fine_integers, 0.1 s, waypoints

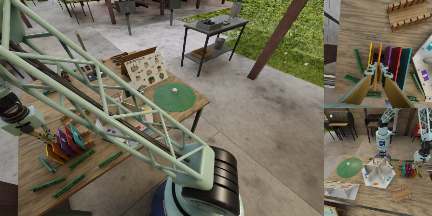R 721 471 164, 0 0 -100, 0 -100 0, 4. Base. Camera 43 163 848, 53 -40 -74, -61 -80 0
72074,47055,16434,-31393,52,-32,364,0,0,0

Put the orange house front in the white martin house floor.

72076,47058,18521,-31423,169,-44,1,6,11,1
